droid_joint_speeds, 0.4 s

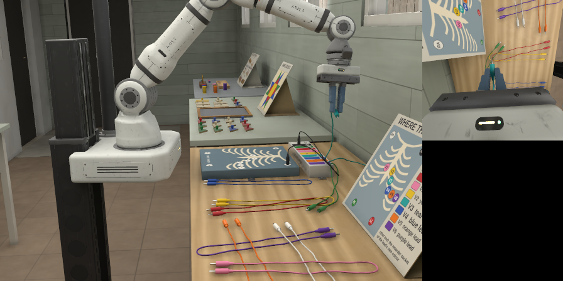R joints 6 36 78 -14 69 -98, 661 -112 1078, -7 -21 -97, -99 -13 10, 10. Torso joints 542. Base. Camera 410 -1461 1312, -8 97 -23, 100 7 -3

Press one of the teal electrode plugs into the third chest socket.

[0.61, -0.18, 0.17, 0.56, -0.01, -0.69, 1.00, 0.000, 0.000, 0.000, 0.000]
